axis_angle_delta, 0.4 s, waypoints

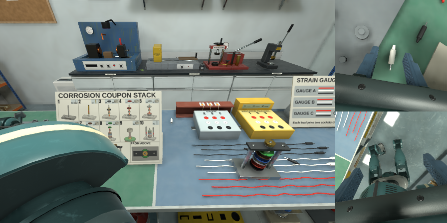R 335 -110 449, 0 0 -100, 0 -100 0, 110. L 33 750 43, 31 44 -85, 88 -47 8, 45. Base. Head 44 34. Camera 93 61 501, 60 57 -56, 69 -72 0

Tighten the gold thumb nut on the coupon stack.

right position: 0.0 0.0 0.0
left position: -2.8 0.1 4.0; rotation: -0.49 0.55 -0.68 12.3; gripper: 5.9
base: 0.0 0.0 0.0
